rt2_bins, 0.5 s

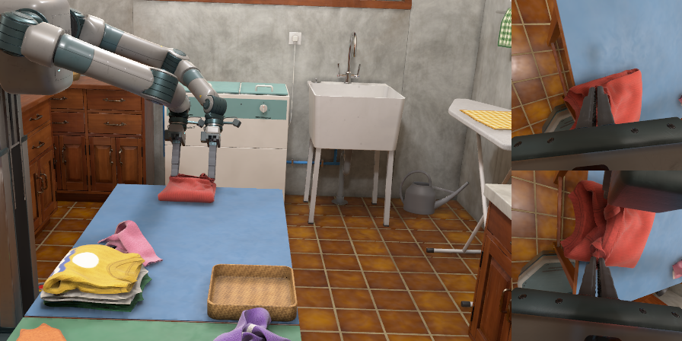R 491 36 831, -1 -48 -88, 0 -88 48, 5. L 623 27 831, 0 -48 -88, 0 -88 48, 4. Base. Camera 760 -1970 1476, 1 95 -30, 100 0 3

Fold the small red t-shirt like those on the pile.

0 129 133 121 122 128 128 242 129 132 121 123 128 127 242 128 128 128
